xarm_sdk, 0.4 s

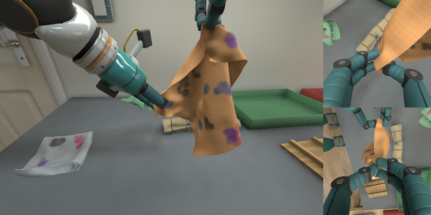R 448 -76 302, 0 0 -100, 100 -3 0, 0, tips 0 -6 142, 12 6 145, -12 6 145. L 467 6 143, 43 -53 -73, -79 -62 -1, 0, tips 0 6 143, 12 -5 145, -12 -7 145. Base. Head 0 30. Camera 199 0 287, 87 0 -50, 0 -100 0
right.set_servo_cartesian([447.5, -76.3, 302.0, -180.0, 0.1, 88.5])
right.set_gripper_position(0)
right.move_thumb(0.0, -5.7, 142.4)
right.move_index(11.5, 5.6, 144.8)
right.move_middle(-11.5, 6.1, 144.7)
left.set_servo_cartesian([467.0, 5.7, 142.8, -179.3, -43.0, -52.4])
left.set_gripper_position(0)
left.move_thumb(0.0, 5.6, 142.8)
left.move_index(11.5, -4.7, 144.6)
left.move_middle(-11.5, -6.7, 145.3)
base.move(0.0, 0.0, 0.0)
head.move(0.0, 30.0)

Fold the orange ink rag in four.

right.set_servo_cartesian([441.6, -79.2, 299.7, -180.0, 0.1, 99.1])
right.move_thumb(0.0, 8.0, 135.3)
right.move_index(11.5, -6.0, 139.0)
right.move_middle(-11.5, -5.6, 138.8)
left.set_servo_cartesian([460.2, 29.8, 160.8, -178.8, -37.3, -63.5])
left.move_thumb(0.0, -8.2, 135.4)
left.move_index(11.5, 6.3, 139.3)
left.move_middle(-11.5, 6.8, 139.1)
